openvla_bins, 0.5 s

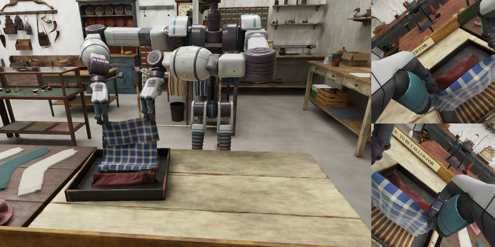R -362 -13 1108, 1 95 32, 13 32 -94, 0, tips 22 50 152, 30 68 154, 6 66 152. L -156 -31 1097, 2 93 37, 15 -37 92, 0, tips 22 -50 151, 30 -68 154, 6 -66 152. Base. Camera 1402, -2 -93 -36

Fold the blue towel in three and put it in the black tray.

129 139 154 129 128 127 0 128 128 128 128 128 128 128 128 128 128 139 154 131 128 128 0 128 128 128 128 128 128 128 128 128 128 128 128
